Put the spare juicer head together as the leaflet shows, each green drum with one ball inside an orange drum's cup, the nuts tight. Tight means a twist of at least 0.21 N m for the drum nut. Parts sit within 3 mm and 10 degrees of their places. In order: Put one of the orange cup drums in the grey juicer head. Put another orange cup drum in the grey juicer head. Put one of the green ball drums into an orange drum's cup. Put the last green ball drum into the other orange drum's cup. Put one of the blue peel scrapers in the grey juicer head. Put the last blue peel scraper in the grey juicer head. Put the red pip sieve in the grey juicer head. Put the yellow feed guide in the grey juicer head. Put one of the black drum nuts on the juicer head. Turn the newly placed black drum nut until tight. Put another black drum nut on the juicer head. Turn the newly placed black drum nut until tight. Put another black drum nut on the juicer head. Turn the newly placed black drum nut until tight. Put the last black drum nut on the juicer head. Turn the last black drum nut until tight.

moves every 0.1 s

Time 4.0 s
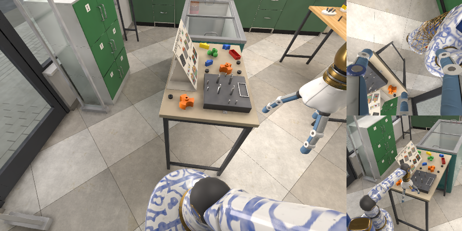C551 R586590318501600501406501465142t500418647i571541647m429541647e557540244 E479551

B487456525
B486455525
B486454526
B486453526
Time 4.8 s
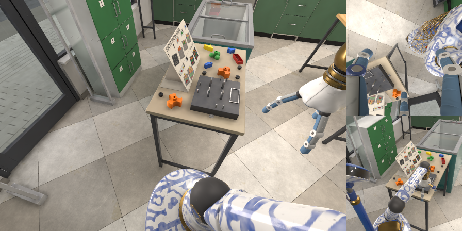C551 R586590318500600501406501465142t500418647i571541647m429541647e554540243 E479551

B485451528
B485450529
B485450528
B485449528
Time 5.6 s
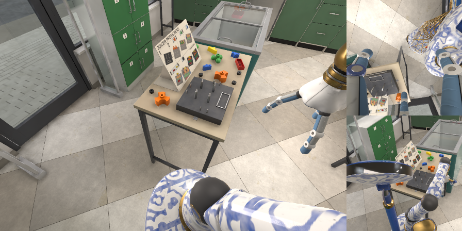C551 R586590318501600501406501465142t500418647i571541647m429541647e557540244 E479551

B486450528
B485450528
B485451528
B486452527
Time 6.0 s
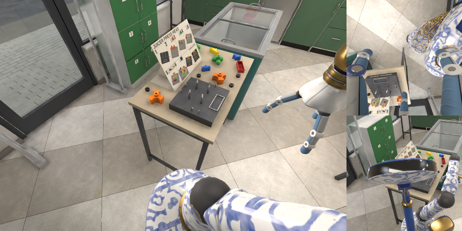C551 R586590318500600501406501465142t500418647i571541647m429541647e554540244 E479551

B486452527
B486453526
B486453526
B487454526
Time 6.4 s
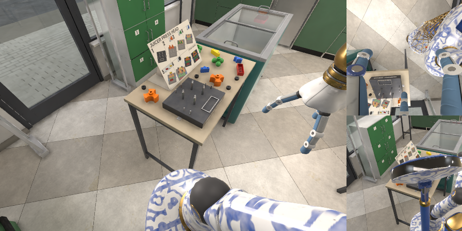C551 R586590318500600501406501465142t500418647i571541647m429541647e554540244 E479551

B487454526
B487456525
B487457524
B487458524
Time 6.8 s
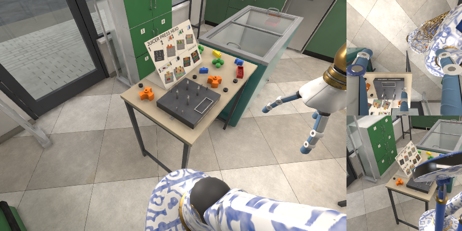C551 R586590318501600501406501465142t500418647i571541647m429541647e554540244 E479551

B488459523
B488460523
B488462522
B488463521
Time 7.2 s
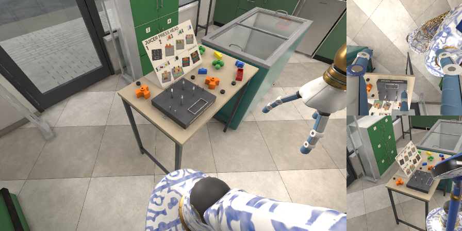C551 R586590318501600501406501465142t500418647i571541647m429541647e554540243 E479551

B489465520
B490465519
B491467518
B491469517
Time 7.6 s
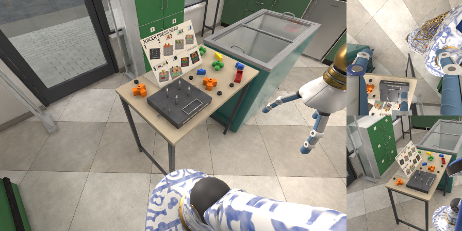C551 R586590318501600501406501465142t500418647i571541647m429541647e556540244 E479551

B491471517
B491472516
B492474515
B492476514
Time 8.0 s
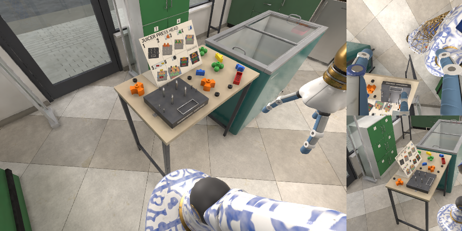C551 R585590318500600501406501465142t500418647i571541647m429541647e554540243 E479551

B493478513
B494479512
B494481510
B495483509
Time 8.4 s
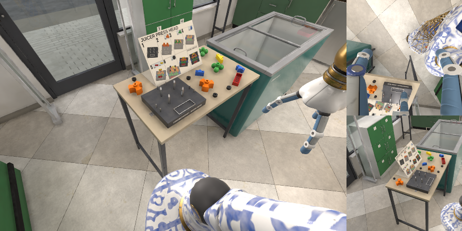C551 R586590318500600501406501465142t500418647i571541647m429541647e554540243 E479551

B495484509
B496486508
B496489506
B497491505
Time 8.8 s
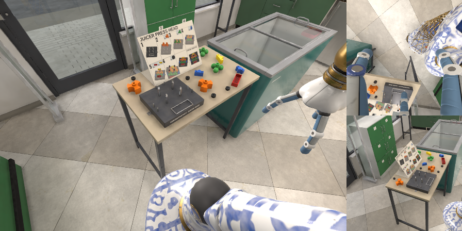C551 R586590318500600501406501465142t500418647i571541647m429541647e554540243 E479551

B498493504
B499495503
B499497502
hold
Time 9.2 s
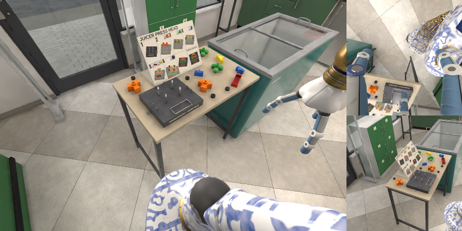C551 R586590318501600501406501465142t500418647i571541647m429541647e554540243 E479551

B502496502
B506489504
B511481507
B516474509
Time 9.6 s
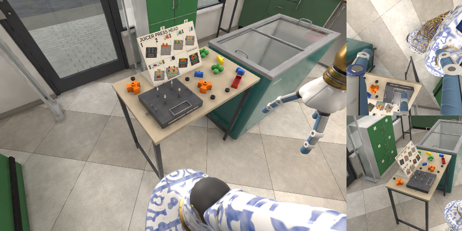C551 R586590318501600501406501465142t500418647i571541647m429541647e555540245 E479551

B521467512
B525460515
B529454517
B532449519
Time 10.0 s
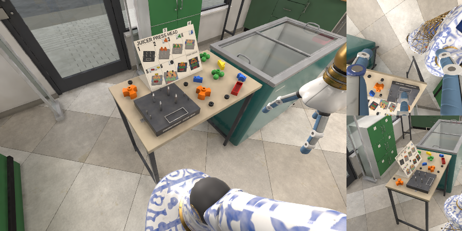C551 R586590318501600501406501465142t500418647i571541647m429541647e554540244 E479551

B535445521
B537443522
B539440522
B539439523
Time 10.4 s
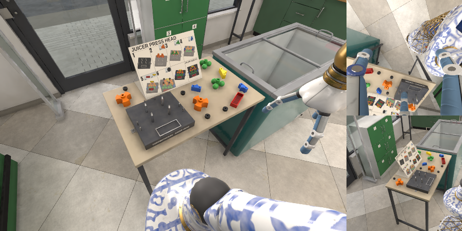C551 R586590318501600501406501465142t500418647i571541647m429541647e554540243 E479551

B539438523
B539439523
B537442522
B536444521
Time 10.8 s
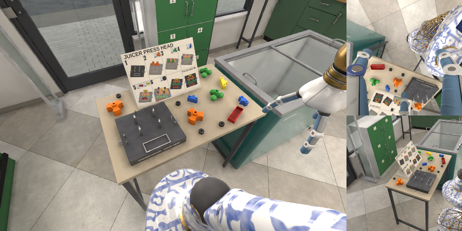C551 R586590318500600501406501465142t500418647i571541647m429541647e554540243 E479551

B533448519
B530452518
B526458516
B523463514
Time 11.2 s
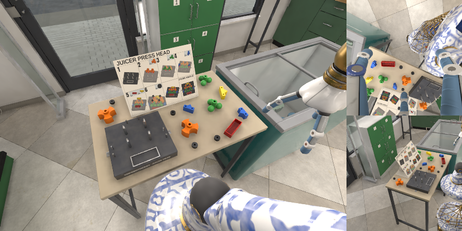C551 R586590318500600501406501465142t500418647i571541647m429541647e554540243 E479551

B519470511
B514477508
B509485505
B505493503
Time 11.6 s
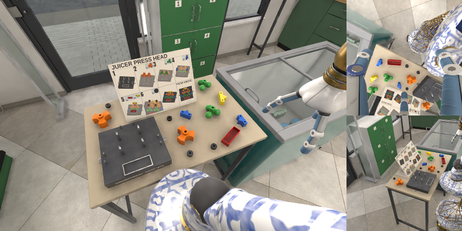C551 R586590318500600501406501465142t500418647i571541647m429541647e554540243 E479551

hold
hold
hold
hold
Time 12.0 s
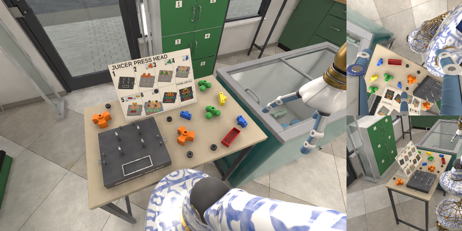C551 R586590318501600501406501465142t500418647i571541647m429541647e554540244 E479551

hold
hold
R499506501t500504500i496498500m504498500
R497514502500501500500t500510500i492495500m508495500
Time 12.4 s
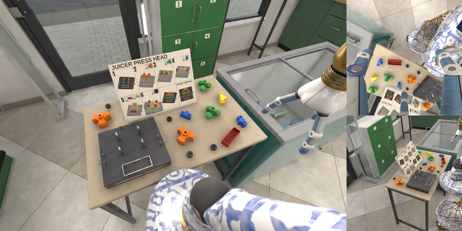C551 R585591318501600501406501465142t500419647i570540647m430540647e554540243 E479551

R492521505500503500500t500512500i490494500m510494500
R485525508500505500500t500510500i491495500m509495500
R474529514500508500500t500507500i491495500m509495500
R464532519500511500500t500506500i491495500m509495500
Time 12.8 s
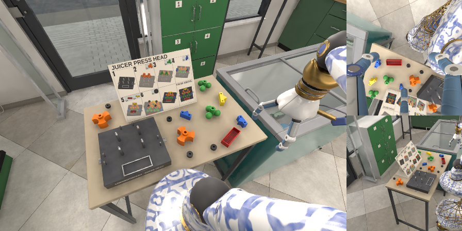C551 R577603322501600500404501474116t500433647i557533647m443533647e552539244 E479551

R455534525500514500500t500505500i491495500m509495500
R448536528501516500500t500506500i491495500m509495500
R444538530501517500500t500507500i491495500m509495500
R443539531501518500500t500508500i491494500m509494500
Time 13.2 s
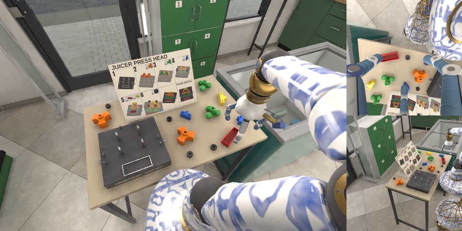C551 R556619334501600500400501497095t500441647i546527647m454527647e545534255 E479551

R442539532501518500500t500508500i490494500m510494500
R442538531501518501500t500508500i490494500m510494500
R442537531501518501500t500508500i490494500m510494500
R445536530501517501500t500508500i489494500m511494500
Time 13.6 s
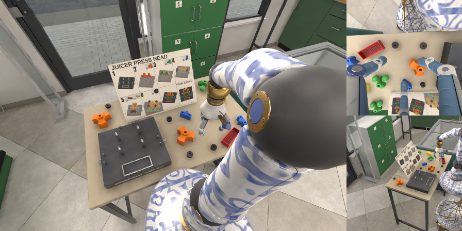C551 R535633344501600499402501520074t500449647i537521647m463521647e531529274 E479551

R449534527501515501500t500510500i495497500m505497500
R457530523501513501500t500512500i495497500m505497500
R468526517502510501500t500512500i496498500m504498500
R478521512502506501500t500503499i493496498m507496498
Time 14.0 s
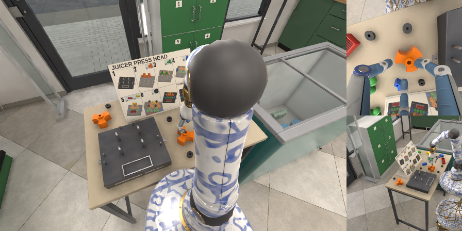C551 R517648354501600499408501539052t500464647i529516647m471516647e516532291 E479551

R487515507501503501500t500512496i481489493m519490493
R494509504t500502499i498499499m502499499
R498504501t500511498i491495497m509495497
Rt500499502i509506503m491505503
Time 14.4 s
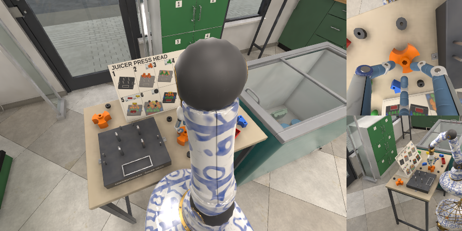C551 R514651355501600500409501541036t500470645i520512644m480512644e512533295 E479551

hold
hold
Ri504502501
hold
hold
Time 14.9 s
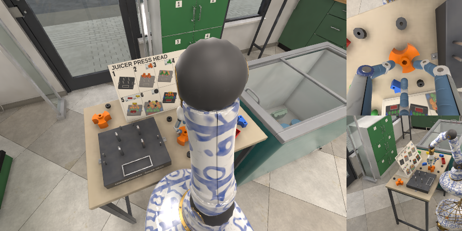C551 R514651355500600500409500541046t500469647i527516646m473516646e512533295 E479551

R500503499
R499506498
R499511497
R500513496500500501500t500503500i498499500m502499500
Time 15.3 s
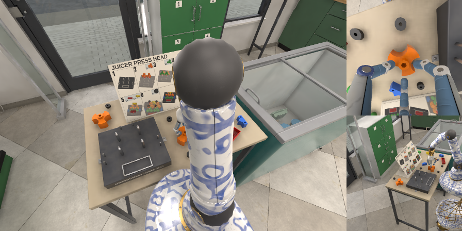C551 R514654354500600500409500541046t500469647i527516646m473516646e511534297 E479551

R500513497t500509500i493496500m506496500
R500512499t500512500i490494500m510494500
R500509500t500512500i490494500m510494500
R500505500t500505500i491495500m509495500
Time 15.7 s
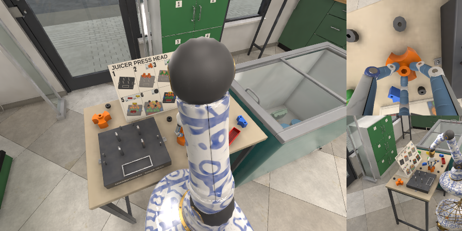C551 R514659354500600500409500541027t500480647i519511647m481511647e510535300 E479551

Rt500499500i496497500m504498500
Rt500504498i496498498m504498498
R500501500t500512495i489494493m511494493
Rt500519491i481490488m519490488
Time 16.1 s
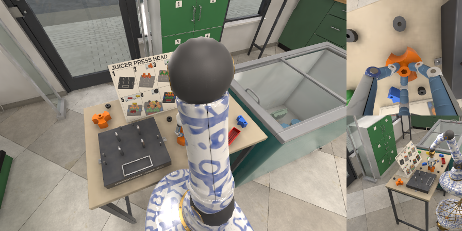C551 R514659354499600500409500541021t500482646i516509646m484509646e509535300 E479551

Rt500518491i479488487m520488487
hold
Rt500516492m519487488
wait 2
R499491500
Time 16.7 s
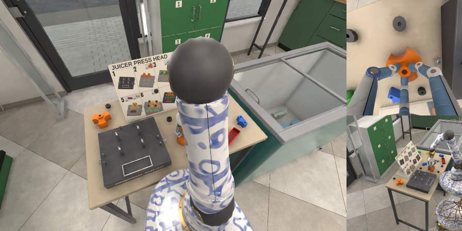C551 R514659354499600500409500541020t500483646i516509646m484510646e509535300 E479551

R497483499
R492475498500501500500
R484470498
R473466497500502500500
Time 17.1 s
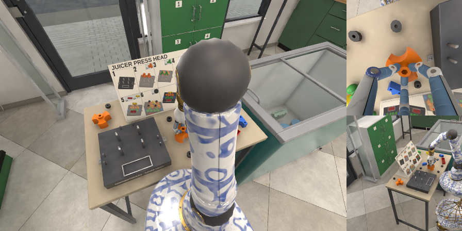C551 R510650353499600500409499542020t500483646i516509646m484510646e513532293 E479551

R463465495500502500500
R452465494500502500500
R446466493499503500500
R442468492499503500500
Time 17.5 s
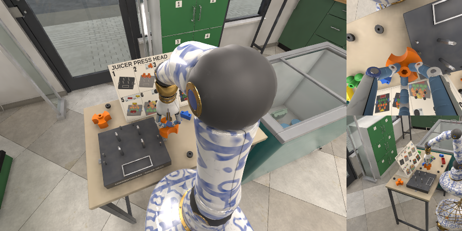C551 R491635351500600500411500545020t500483646i516509646m484510646e516531285 E479551

R440471492500503500500
R439478492500503500500
R439484492500503501500
R440490492500503501500e471507504
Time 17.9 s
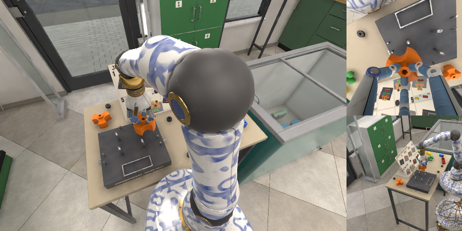C551 R466626347501600500413500549020t500483646i516509646m484510646e509532286 E479551

R443494492500503501500
R449498493500503501500
R456501495
R468503496500501501500
